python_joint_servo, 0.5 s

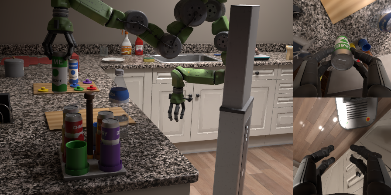R joints 1 -28 -6 122 146 106 62, 246 -199 809, 0 0 -100, 12 99 0, 40, tips 18 -28 147, 18 28 146, -18 28 146, -18 -28 146. L joints 38 35 77 7 55 -154 38, 480 564 1239, -5 16 -99, -96 -27 1, 35, tips 19 25 145, 18 -26 146, -18 -28 146, -18 29 146. Torso joints 829. Base. Camera -380 1730 1471, 38 -89 -26, -92 -40 3
right.servo_j([0.015, -0.480, -0.104, 2.122, 2.550, 1.858, 1.089])
right.gripper.move(0.040)
right.move_thumb(0.018, -0.028, 0.147)
right.move_index(0.018, 0.028, 0.146)
right.move_middle(-0.018, 0.028, 0.146)
right.move_ring(-0.018, -0.028, 0.146)
left.servo_j([0.667, 0.602, 1.347, 0.126, 0.956, -2.683, 0.662])
left.gripper.move(0.035)
left.move_thumb(0.019, 0.025, 0.145)
left.move_index(0.018, -0.026, 0.146)
left.move_middle(-0.018, -0.028, 0.146)
left.move_ring(-0.018, 0.029, 0.146)
torso.move(0.829)
base.move(0.000, 0.000, 0.000)

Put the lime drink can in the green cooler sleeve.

right.servo_j([0.018, -0.479, -0.106, 2.118, 2.553, 1.852, 1.089])
left.servo_j([0.926, 0.904, 1.018, 0.179, 1.003, -2.749, 0.751])
left.gripper.move(0.020)
left.move_thumb(0.019, 0.011, 0.141)
left.move_index(0.020, -0.001, 0.136)
left.move_middle(-0.016, -0.001, 0.137)
left.move_ring(-0.016, -0.001, 0.135)
torso.move(0.831)
